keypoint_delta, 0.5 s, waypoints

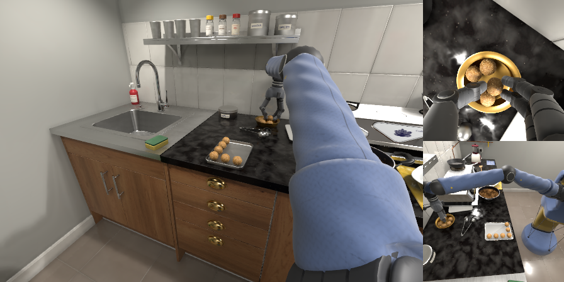R 354 368 1084, -9 100 -1, 99 10 11, 27, tips 0 -24 176, 15 25 178, -15 25 178. Base. Head -43 26. Camera 421, 0 44 90, 100 0 0

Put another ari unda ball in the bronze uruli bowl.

R500508500515501502485498498t500507498i500495499m500494498 B500500500 E501501
